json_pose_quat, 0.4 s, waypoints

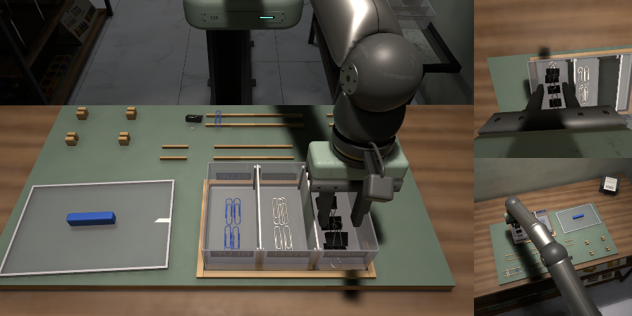R 765 185 79, 17 0 -99, 0 -100 0, 37. Camera 1021 41 519, -64 0 -77, 0 100 0
{"arm": {"position": [0.765, 0.185, 0.079], "rotation": [0.002, -0.996, 0.000, -0.086], "gripper": 0.037}}

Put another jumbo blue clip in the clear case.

{"arm": {"position": [0.690, 0.203, 0.112], "rotation": [-0.001, -0.997, 0.000, -0.083], "gripper": 0.024}}
